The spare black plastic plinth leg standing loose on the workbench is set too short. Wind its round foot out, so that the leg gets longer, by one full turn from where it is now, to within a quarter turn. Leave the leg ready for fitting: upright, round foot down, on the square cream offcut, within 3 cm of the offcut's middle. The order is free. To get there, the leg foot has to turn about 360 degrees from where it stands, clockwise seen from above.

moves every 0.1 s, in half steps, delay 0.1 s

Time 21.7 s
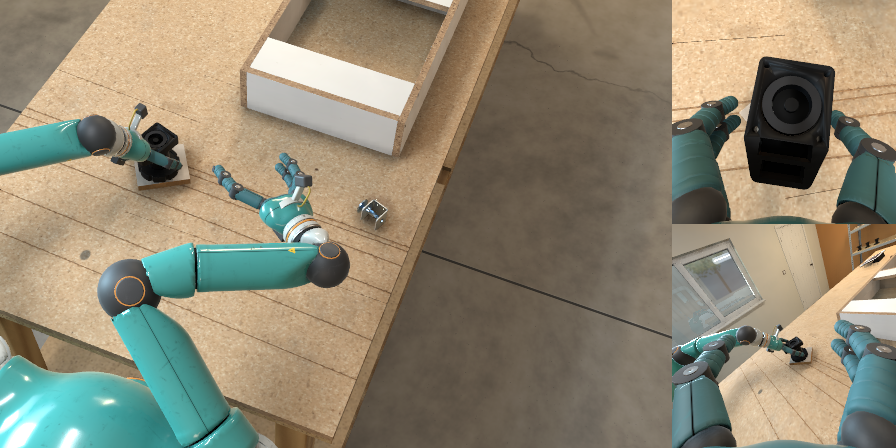C554 R487807498449507586581537545110t500436646i512563647m488562647e443798431 L432872558532580551585501447100t500559646i512442647m488442647e348820492

L470424450
L471416451
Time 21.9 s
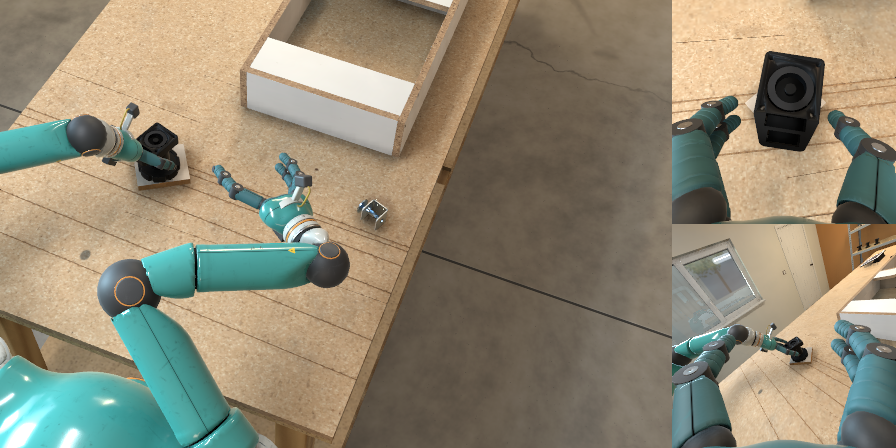C554 R487806498449507586581537545110t500436646i512563647m488562647e443798431 L429866553532580552585501447100t500559646i512442647m488442647e343818489

L475414456
L478420464
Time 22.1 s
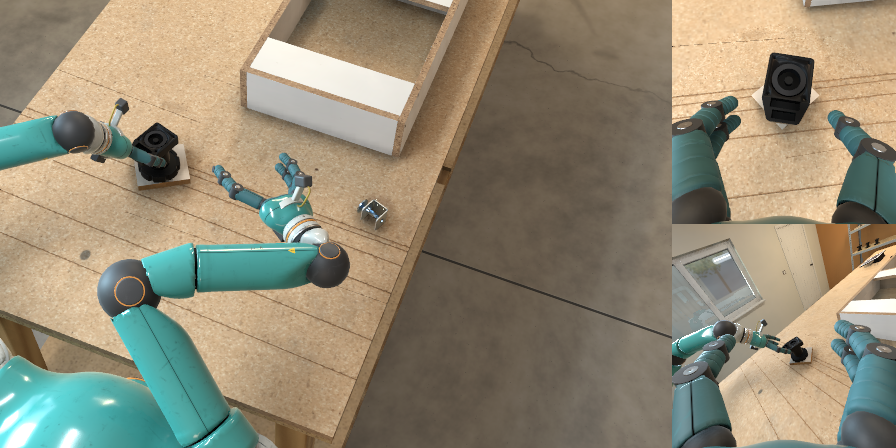C554 R487806498449507586581537545110t500436646i512563647m488562647e443798431 L425857548532579552585501447100t500559646i512442647m488442647e339815486

L482434473e487476479
L490452481
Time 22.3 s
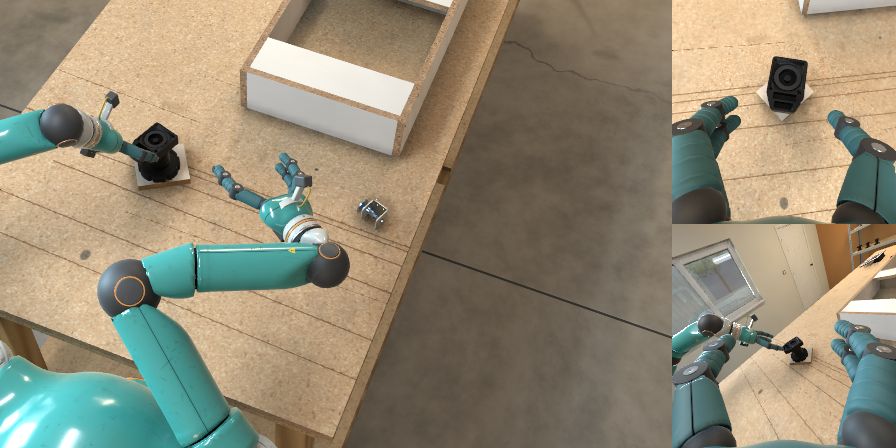C554 R487806498449507586581537545110t500436646i512563647m488562647e443798431 L423848544532579552585501447100t500559646i512442647m488442647e337813483

L493468488
L496486495
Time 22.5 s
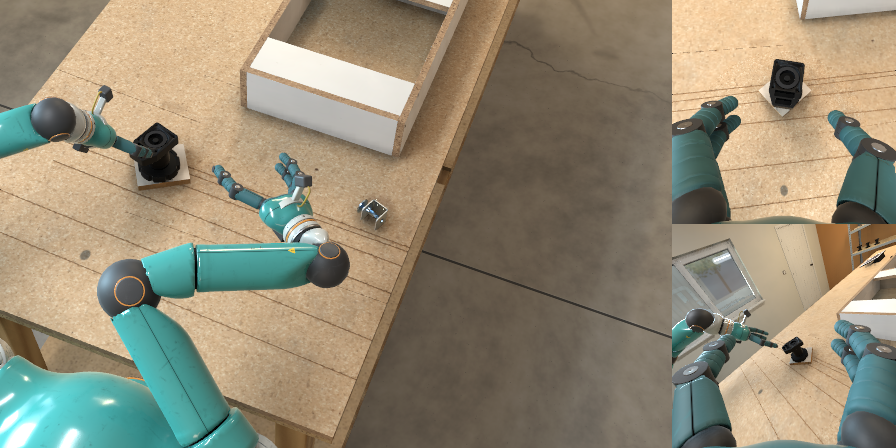C554 R487806497449507586581537545110t500436646i512563647m488562647e443798431 L422842542532580552585501447100t500559646i512442647m488442647e336811481

hold
hold
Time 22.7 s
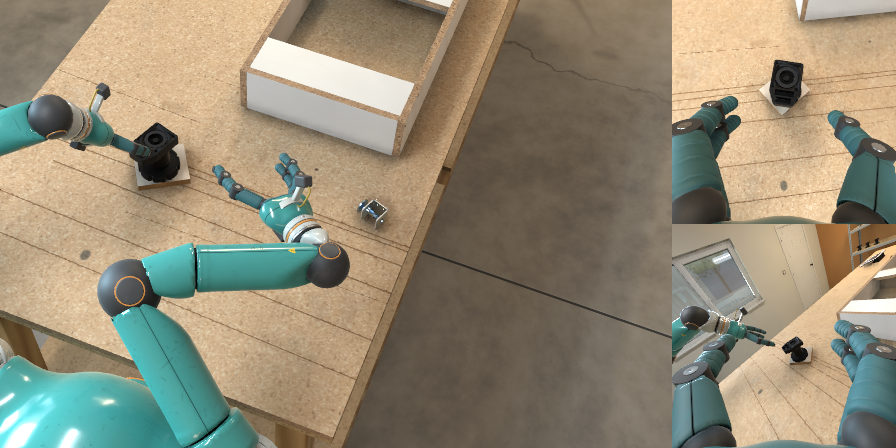C554 R487807498449507586581537545110t500436646i512563647m488562647e443798431 L421840541532580551585501447100t500559646i512442647m488442647e336810481

hold
hold
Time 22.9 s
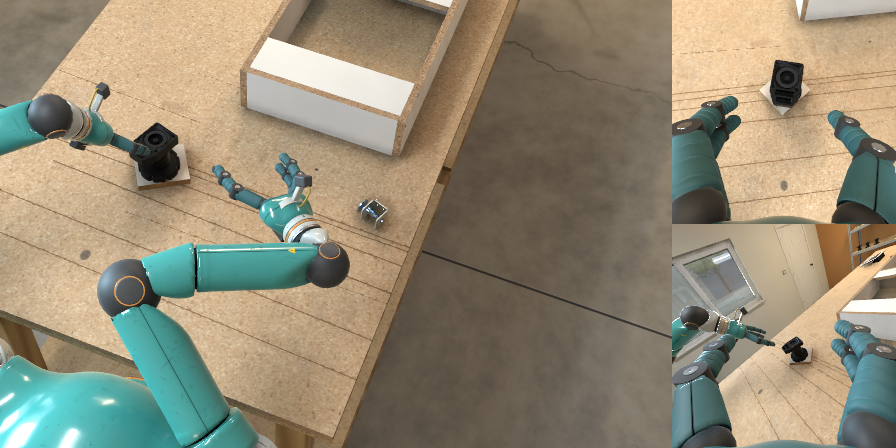C554 R487806498449507586581537545110t500436646i512563647m488562647e443798431 L421840541532580551585501447100t500559646i512442647m488442647e336810481

hold
hold
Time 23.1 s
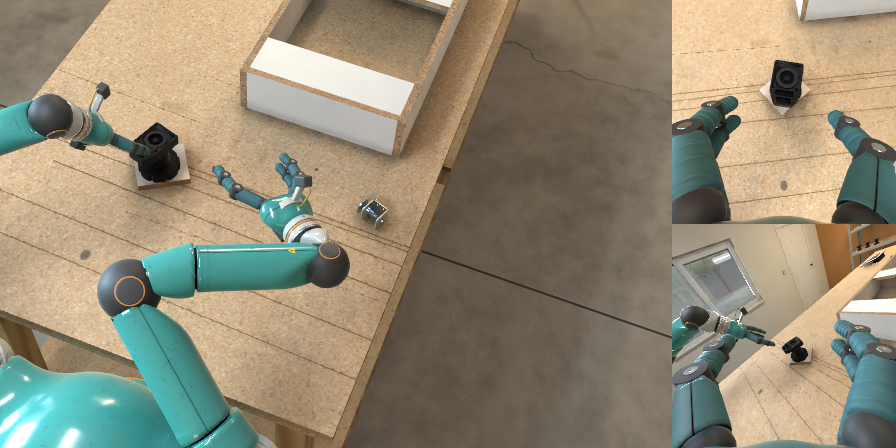C554 R487806498449507586581537545110t500436646i512563647m488562647e443798431 L421840541532580551585501447100t500559646i512442647m488442647e336810481

hold
hold
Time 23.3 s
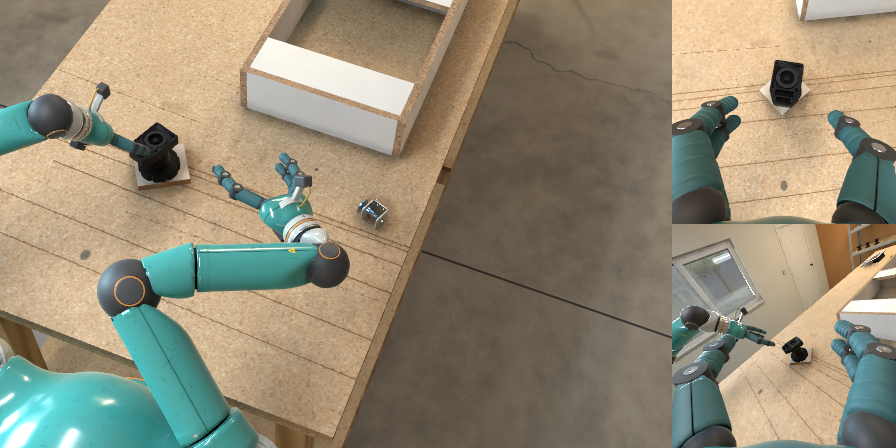C554 R487806498449507586581537545110t500436646i512563647m488562647e443798431 L421840541532580551585501447100t500559646i512442647m488442647e336810481

hold
hold
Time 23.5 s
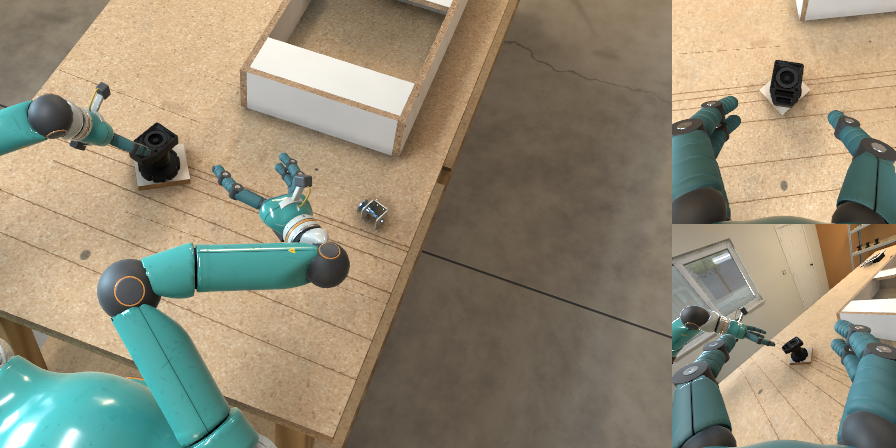C554 R487806498449507586581537545110t500436646i512563647m488562647e443798431 L421840541532580551585501447100t500559646i512442647m488442647e336810481

done
